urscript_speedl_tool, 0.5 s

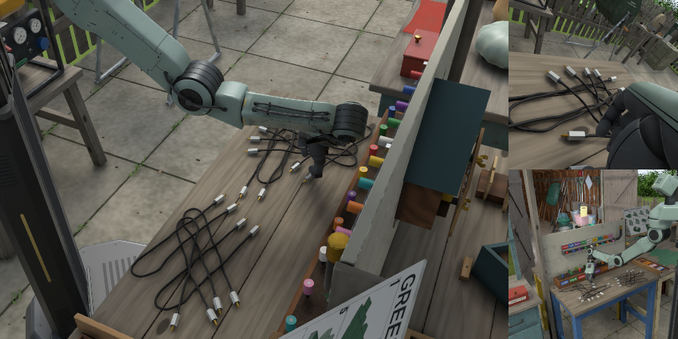R 141 936 1040, -7 100 0, -23 -2 97, 27, tips 22 25 128, 22 88 130, 8 52 90, -13 48 80. Base. Camera 980, 0 68 74, 100 0 0

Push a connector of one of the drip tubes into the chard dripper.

speedl(in_tool([-0.026, -0.005, 0.030, 0.00, 0.01, 0.02]), a=5)
rq_move(205)
set_thumb([0.000, 0.008, 0.000])
set_index([0.001, -0.008, 0.000])
set_middle([0.000, 0.000, 0.000])
set_ring([0.000, 0.000, 0.000])
set_base([0.000, 0.000, 0.000])
